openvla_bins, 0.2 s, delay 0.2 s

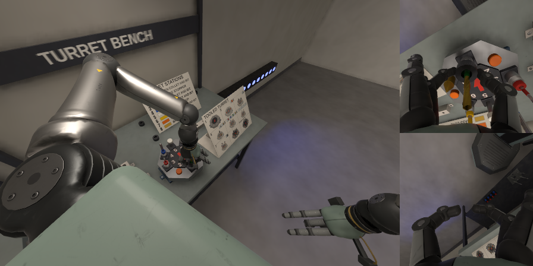R 393 314 453, -6 64 77, -100 -6 -3, 18, tips 0 -19 129, 23 102 129, 0 17 131, -23 102 129. L -42 149 686, 1 65 76, -97 18 -14, 33, tips 0 27 144, 23 -86 142, 0 -24 146, -23 -86 142. Base. Head 32 50. Camera 752, 0 -64 -77

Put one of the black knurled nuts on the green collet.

128 128 128 128 128 128 37 128 128 128 128 128 128 128 128 128 128 128 128 128 130 131 128 128 128 38 128 128 128 128 128 128 128 128 128 128 128 128 128 128 128 128 128
